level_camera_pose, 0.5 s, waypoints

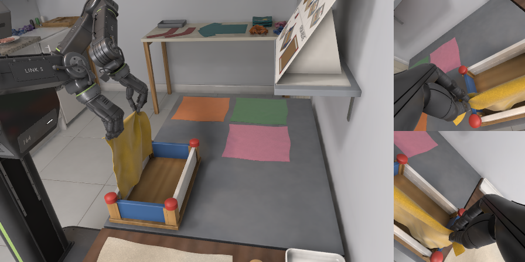R -265 438 732, -17 98 3, 96 18 -20, 0, tips 13 34 105, 18 45 106, 4 42 105, -11 38 102, -23 40 92. L -229 456 912, -17 99 -2, -98 -17 -10, 0, tips 14 -31 104, 19 -42 106, 2 -37 105, -11 -38 103, -24 -40 92. Base. Camera 713, -4 52 85, 100 7 0
R434610433483598503596518480000t500500500i500500500m500500500r500500500l500500500 L443614478483599498402483490000t500500500i500500500m500500500r500500500l500500500 B500500500

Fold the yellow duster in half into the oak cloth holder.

Rt504531484i499481491m500494497l501500500 L443615478t503471486i496519491m502507496r500499500
